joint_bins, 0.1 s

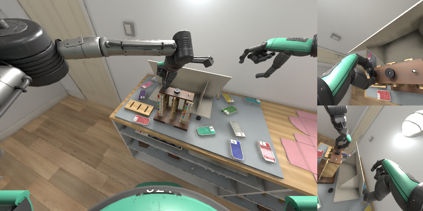R joints 96 93 -81 109 121 -50 -31, 469 -339 340, 28 22 -93, 72 60 35, 41, tips 15 9 117, 15 86 118, 6 44 75, -10 40 66, -22 39 59. L joints 103 12 -97 91 61 -91 79, 507 -33 240, -1 21 -98, -100 -5 0, 19, tips 15 -29 124, 23 -63 125, 6 -62 125, -10 -43 56, -22 -41 51. Torso joints 333. Base. Head 0 45. Camera 101 0 539, 67 0 -74, 0 -100 0

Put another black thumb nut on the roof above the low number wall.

128 128 128 128 128 128 128 110 128 128 128 128 128 128 128 128 128 128 128 128 128 128 128 128 128 128 128 128 128 128 10 128 128 128 128 128 128 128 128 128 128 128 128 128 128 128 128 128 128 128 128 128
